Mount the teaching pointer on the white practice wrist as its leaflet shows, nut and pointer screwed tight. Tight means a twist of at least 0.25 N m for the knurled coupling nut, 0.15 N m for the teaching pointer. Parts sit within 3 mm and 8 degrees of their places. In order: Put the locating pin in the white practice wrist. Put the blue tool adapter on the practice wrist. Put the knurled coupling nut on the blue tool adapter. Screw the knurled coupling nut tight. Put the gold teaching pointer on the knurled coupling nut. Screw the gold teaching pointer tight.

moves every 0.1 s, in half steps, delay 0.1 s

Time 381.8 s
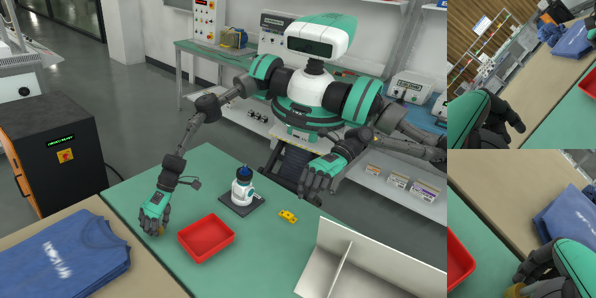C533 R455683409500600500447500415022t515527624i521564626m504564625r488564622l472566609e490622511 L565630398475591468580539546019t515477624i515429625m506457574r490460566l478460559e680613431

Ri500499500m500495500r500494500l500495500
Rm500494500r500494500l500495500
Rt500507499i500496499m500499499r500495500l500494500
Rt501515497i500491498m500498498
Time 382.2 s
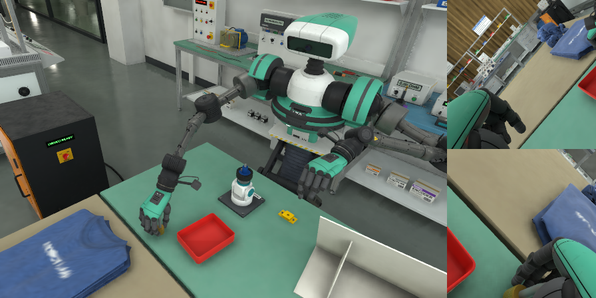C533 R455683409500600500447500415021t515524625i521562626m504560626r488557622l472561609e490622510 L565630398475591468580539546019t515477624i515429625m506457574r490460566l478460559e680613431

R500496500
R500486500t501512497i499493498
R500472500t501513496i499492497m500496498
R500458502t501515496i499490497m500495498
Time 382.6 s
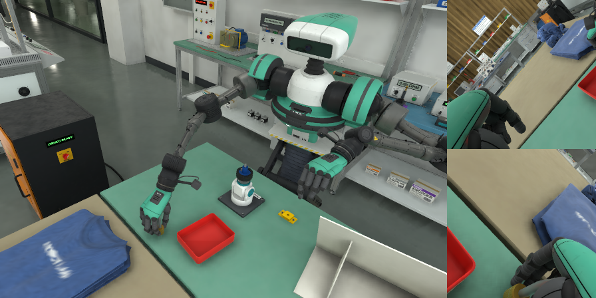C533 R455682409500600500447500415018t515527625i521560626m504561625r488554622l472556609e490621511 L565630398475591468580539546019t515477624i515429625m506457574r490460566l478460559e680613431

R500448502e487474506
R502448500t501517495i499489496
R500460500t502519494i499487495m501494497
R500478500t502520494
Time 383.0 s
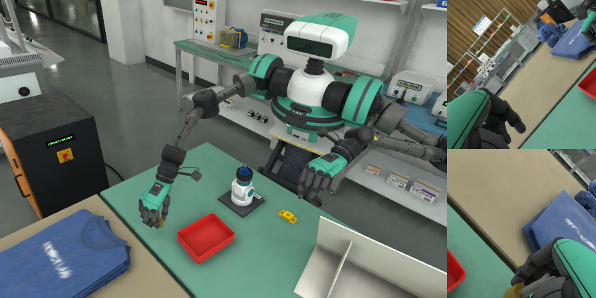C533 R455673409500600500447500415018t515528624i521560626m504560625r488554622l472556609e488617512 L565630398475591468580539546019t515477624i515429625m506457574r490460566l478460559e680613431

hold
hold
R502496502498498502500
R509484507491488508500
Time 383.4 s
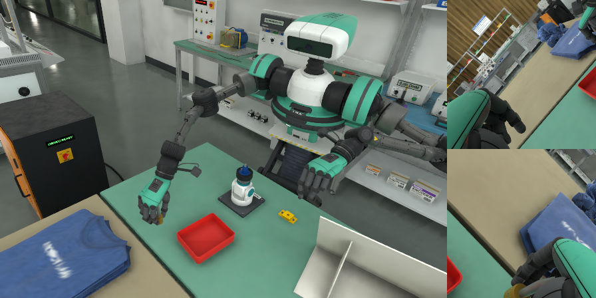C533 R455671409500600500447500415018t515528624i521560626m504560625r488554622l472556609e487616513 L565630398475591468580539546019t515477624i515429625m506457574r490460566l478460559e680613431

R519470515482474513500
R533458527471460521500
R547450535464450529500
R556448541465444534500
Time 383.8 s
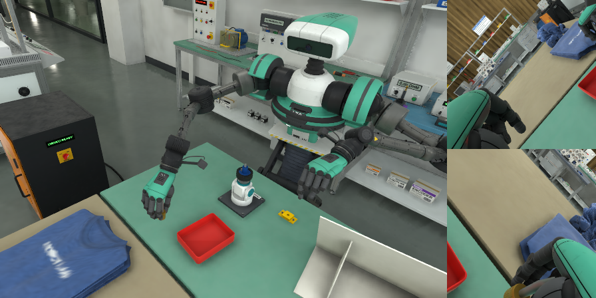C533 R458665411491599487462485409018t515528624i521560626m504560625r488554622l472556609e481617523 L565630398474591468580539546019t515477624i515429625m506457574r490460566l478460559e680613431

R562448544470442538500e472488596
R569450545482438536500
R573448546495434531500
R575446546509430527500
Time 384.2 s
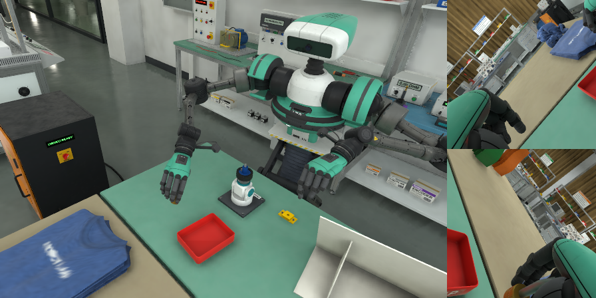C533 R470654418477589461508462408018t515528624i521560626m504560625r488554622l472556609e475615543 L565630398475591468580539546019t515477624i515429625m506457574r490460566l478460559e680613431

R577446547517430526500
R580446549519428525500
R582450551519426525500
R584452552516426524500
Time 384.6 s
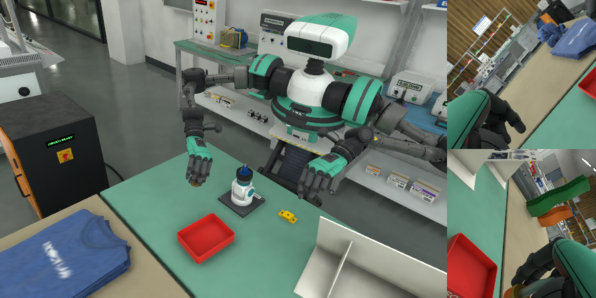C533 R486644428479589459557476421018t515528624i521560626m504560625r488554622l472556609e473607549 L565630398475591468580539546019t515477624i515429625m506457574r490460566l478460559e680613431

R584456552518428521500
R580460549525430516500e503476459
R577464544532432511500e507472436
R574472540541434503500e514474418
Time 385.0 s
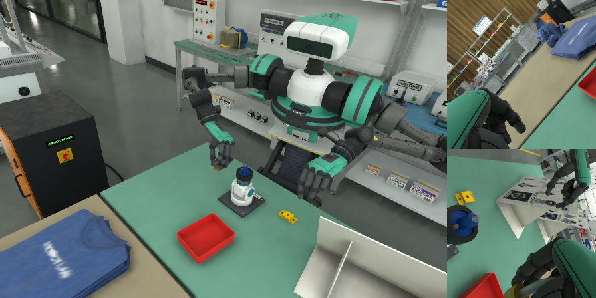C533 R503635438486591462590496457018t515528624i521560626m504560625r488554622l472556609e473603545 L565630398475591468580539546019t515477624i515429625m506457574r490460566l478460559e680613431

R569482537546438498500e521480409
R558490531544446494500
R549500524537454493500
R538506518532464495500
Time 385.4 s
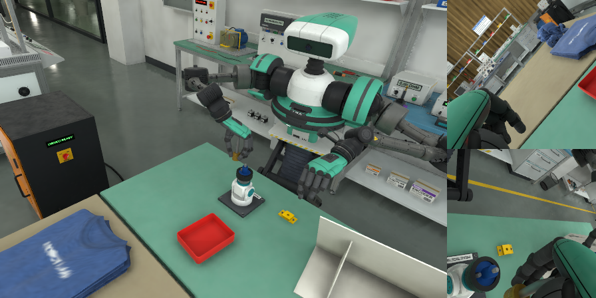C533 R517632447497599485600502499018t515528624i521560626m504560625r488554622l472556609e477599529 L565631398475591468580539546019t515477624i515429625m506457574r490460566l478460559e680613431

R527512514524472496500
R516512509515482495500i500486495m500495498
R509510505510490496500
R504504501506494499500
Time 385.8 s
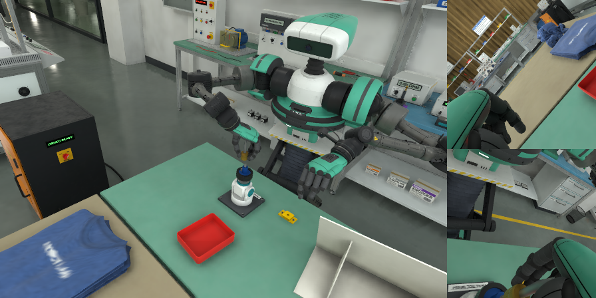C533 R524634451503600503598497520017t515528624i522560626m504560625r488554622l472556609e481601519 L565630398475591468580539546019t515477624i515429625m506457574r490460566l478460559e680613431

hold
hold
hold
R500502502
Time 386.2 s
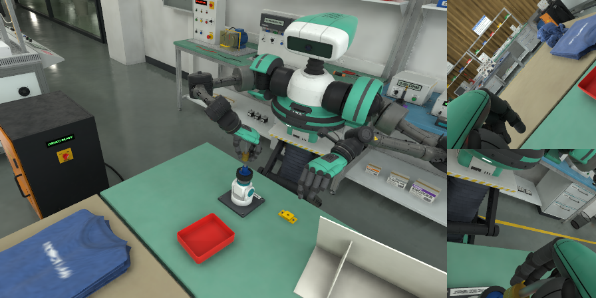C533 R524635451503600505597496522017t515528624i522560626m504560625r488554622l472556609e482601518 L565630398475591468580539546019t515477624i515429625m506457574r490460566l478460559e680613431

R502506502498502500500
R504508499496502501500
R504508499
R504510499498500500500
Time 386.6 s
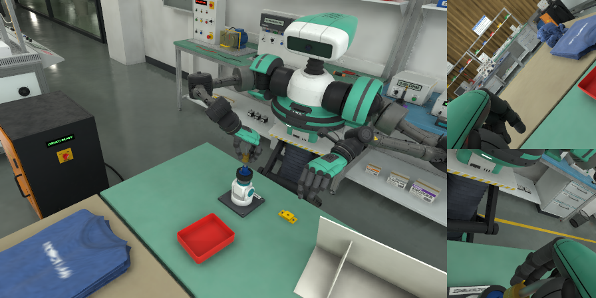C533 R525636451503600504598497522017t515528624i522560626m504560625r488554622l472556609e481602519 L565630398475591468580539546019t515477624i515429625m506457574r490460566l478460559e680613431

R502510502
R500510502
R500510500
R500510500
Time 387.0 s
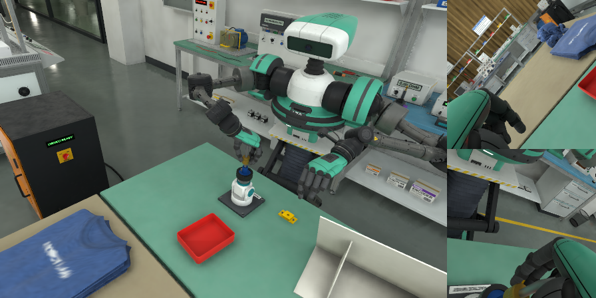C533 R525639451502600503598497522017t515528624i522560626m504560625r488554622l472556609e481603519 L565630398475591468580539546019t515477624i515429625m506457574r490460566l478460559e680613431

R500510500
R500510500e499498504
R500510500
R500506500t503520494
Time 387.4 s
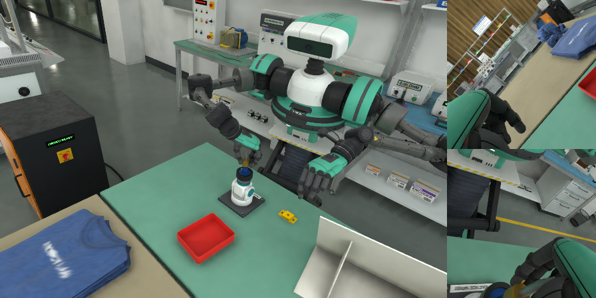C533 R525641450502600503598497522017t515528624i522560626m504561625r488554622l472556609e481603519 L565630398475591468580539546019t515477624i515429625m506457574r490460566l478460559e680613431

hold
R500498500
hold
hold
hold
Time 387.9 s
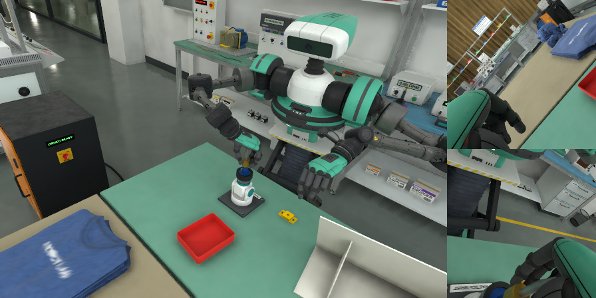C533 R525641450502600503598497522017t515528624i522560626m504561625r488554622l472556609e481603519 L565630398475591468580539546019t515477624i515429625m506457574r490460566l478460559e680613431

hold
Rt504520493i498486494
R500500502498506500500
R500500502498524500500
R500500502500546502500
R502500500500576502500
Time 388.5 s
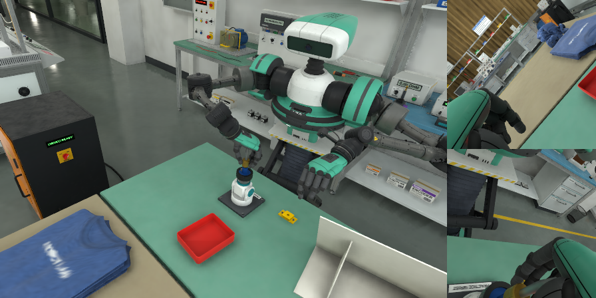C533 R525641450502600502599497515017t515528624i522560625m504561625r488554622l472556609e480603521 L565630398475591468580539546019t515477624i515429625m506457574r490460566l478460559e680613431

R502500500500598500500e470490584
R502502502500612498500
R502502500500612500500
R502502500498606500500
